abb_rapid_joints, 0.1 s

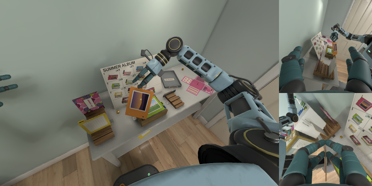R joints 57 56 -44 99 120 -82 75, 461 -140 260, -10 79 -61, 76 -33 -55, 0, tips 19 -7 130, 19 6 130, -19 8 131, -19 -7 131. L joints 28 46 15 90 -58 96 -128, 473 303 363, 21 -97 -15, -93 -25 26, 112, tips 19 66 131, 19 -66 131, -19 -66 131, -19 66 131. Torso joints 693. Base. Head -20 49. Camera 127 -26 590, 62 -23 -75, -34 -94 0
T_ROB_R: MoveAbsJ [56.6,55.6,-44.4,99.1,119.9,-82.5,75.0], vmax, fine, tool0;
T_ROB_R: g_MoveTo 0.0;
T_ROB_R: Set_thumb [18.6,-7.1,130.2];
T_ROB_R: Set_index [18.6,6.0,130.5];
T_ROB_R: Set_middle [-18.6,7.8,130.9];
T_ROB_R: Set_ring [-18.6,-7.0,131.1];
T_ROB_L: MoveAbsJ [27.5,45.9,15.2,89.6,-57.6,96.0,-127.9], vmax, fine, tool0;
T_ROB_L: g_MoveTo 111.7;
T_ROB_L: Set_thumb [18.6,66.1,131.0];
T_ROB_L: Set_index [18.6,-66.1,131.0];
T_ROB_L: Set_middle [-18.6,-66.1,131.0];
T_ROB_L: Set_ring [-18.6,66.2,131.0];
Set_torso [692.8];
Set_base [0.0,0.0,0.0];
Set_head [-20.1,48.7];

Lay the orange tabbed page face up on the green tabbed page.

T_ROB_R: MoveAbsJ [48.0,61.1,-41.7,97.9,126.5,-77.4,73.6], vmax, fine, tool0;
T_ROB_R: Set_thumb [18.6,-5.0,129.5];
T_ROB_R: Set_index [18.6,2.6,128.9];
T_ROB_R: Set_middle [-18.6,3.4,129.2];
T_ROB_R: Set_ring [-18.6,-2.3,129.0];
